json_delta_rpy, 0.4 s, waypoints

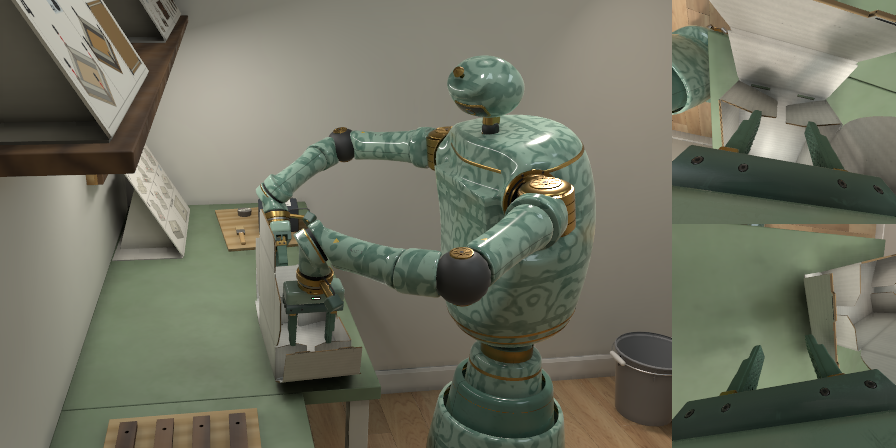R 523 -188 61, 1 55 -83, 2 83 55, 57. L 534 175 81, 2 -14 -99, 100 -2 2, 60. Base. Camera 819 1412 766, -24 -91 -33, -97 25 2

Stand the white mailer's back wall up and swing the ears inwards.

{"right": {"position": {"x": 1.8, "y": 11.8, "z": -17.6}, "rotation": {"roll": -0.1, "pitch": -0.3, "yaw": 0.2}}, "left": {"position": {"x": -0.2, "y": 1.0, "z": -13.3}, "rotation": {"roll": 0.2, "pitch": 0.6, "yaw": 0.1}, "grip": 0.56}}
